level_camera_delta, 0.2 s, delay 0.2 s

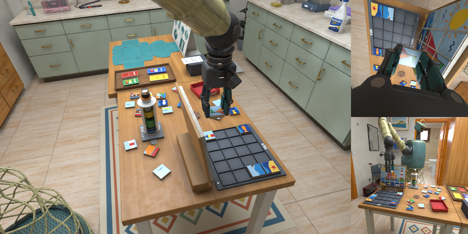R 97 419 549, -1 100 0, -99 -1 -14, 45. Base. Camera 653, -4 63 77, 100 6 0

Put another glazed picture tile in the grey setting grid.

R514621501500494499485 B500500500
